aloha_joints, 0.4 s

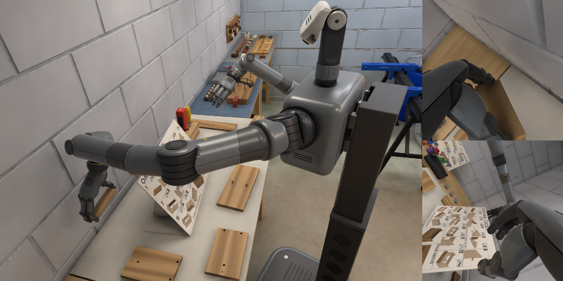R joints 25 41 -5 112 109 -77 -74, 529 -97 304, 31 58 -75, -35 80 48, 46, tips 16 16 123, 26 78 125, 6 78 124, -15 78 121. L joints 65 81 -71 62 -105 84 -86, 581 539 215, 3 -21 -98, 10 -97 21, 96, tips 18 16 120, 29 -102 125, 6 -112 124, -18 -102 121. Torso joints 759. Base. Camera -159 823 892, 52 -64 -57, -81 -58 -8
[1.143, 1.417, -1.234, 1.085, -1.841, 1.469, -1.509, 1.00, 0.018, 0.016, 0.120, 0.029, -0.102, 0.125, 0.006, -0.112, 0.124, -0.018, -0.102, 0.121, 0.429, 0.719, -0.081, 1.954, 1.902, -1.337, -1.295, 0.48, 0.016, 0.016, 0.123, 0.026, 0.078, 0.125, 0.006, 0.078, 0.124, -0.015, 0.078, 0.121, 0.759, 0.000, 0.000, 0.000]

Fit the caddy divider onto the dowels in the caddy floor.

[1.278, 1.403, -1.164, 0.999, -1.729, 1.752, -1.431, 0.95, 0.016, 0.011, 0.121, 0.030, -0.103, 0.125, 0.006, -0.100, 0.126, -0.018, -0.101, 0.121, 0.588, 0.591, -0.148, 1.783, 1.970, -1.445, -1.527, 0.47, 0.017, 0.016, 0.123, 0.026, 0.078, 0.125, 0.006, 0.078, 0.124, -0.016, 0.078, 0.121, 0.759, 0.000, 0.000, 0.000]
